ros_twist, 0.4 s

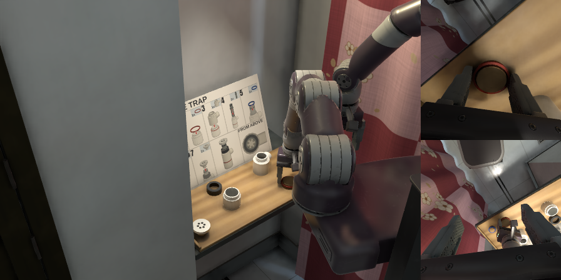R 283 47 332, 0 0 -100, 0 100 0, 94. L 498 85 32, 0 0 -100, 42 91 0, 59. Base. Camera -700 585 1182, 78 -15 -61, -21 -98 -2

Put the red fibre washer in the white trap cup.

right_twist: {linear: {x: 0.000, y: 0.000, z: 0.000}, angular: {x: 0.00, y: 0.00, z: 0.00}}
right_gripper: {position: 0.094}
left_twist: {linear: {x: 0.001, y: 0.001, z: 0.015}, angular: {x: 0.00, y: 0.00, z: 0.00}}
left_gripper: {position: 0.051}
cmd_vel: {linear: {x: 0.000, y: 0.000}, angular: {z: 0.000}}
